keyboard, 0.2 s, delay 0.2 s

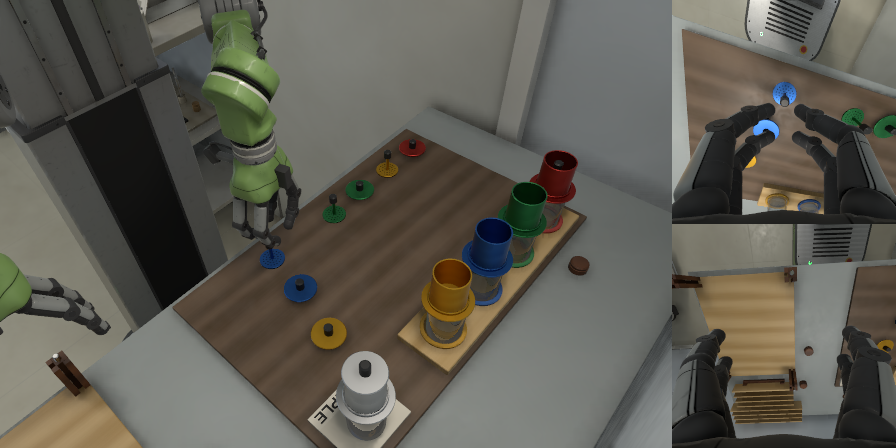R -349 487 277, 0 100 0, 70 0 72, 126, tips 18 -74 147, 18 74 147, -18 74 147, -18 -74 147. L -131 603 564, 1 100 0, 47 0 88, 20, tips 18 18 146, 18 -18 146, -18 -18 147, -18 18 147. Base. Camera 702, -4 73 68, 100 5 0

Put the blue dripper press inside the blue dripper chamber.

L> a5 f4 w3
